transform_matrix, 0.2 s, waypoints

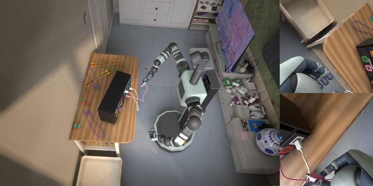R 420 -243 94, 49 82 -30, 23 -45 -86, 1, tips 14 30 104, 13 49 105, 6 38 53, -9 37 47. L 416 305 219, 28 -94 -19, -43 -30 86, 24, tips 12 -21 104, 18 -58 106, 3 -57 105, -10 -58 102. Base. Camera 637 867 1658, -10 -54 -83, -99 9 5
right matrix: 0.839 0.228 0.494 0.420 -0.359 -0.449 0.818 -0.243 0.408 -0.864 -0.295 0.094; gripper: 0.001; thumb: 0.014 0.030 0.104; index: 0.013 0.049 0.105; middle: 0.006 0.038 0.053; ring: -0.009 0.037 0.047
left matrix: 0.862 -0.426 0.276 0.416 0.155 -0.296 -0.943 0.305 0.483 0.855 -0.189 0.219; gripper: 0.024; thumb: 0.012 -0.021 0.104; index: 0.018 -0.058 0.106; middle: 0.003 -0.057 0.105; ring: -0.010 -0.058 0.102
base: 0.000 0.000 0.000

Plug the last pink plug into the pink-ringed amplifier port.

right matrix: 0.899 0.055 0.435 0.416 -0.386 -0.371 0.845 -0.199 0.208 -0.927 -0.312 0.092; gripper: 0.000; thumb: 0.015 0.044 0.099; index: 0.016 0.035 0.100
left matrix: 0.862 -0.426 0.276 0.416 0.156 -0.295 -0.943 0.305 0.483 0.855 -0.188 0.219; thumb: 0.013 -0.021 0.104; middle: 0.004 -0.057 0.105
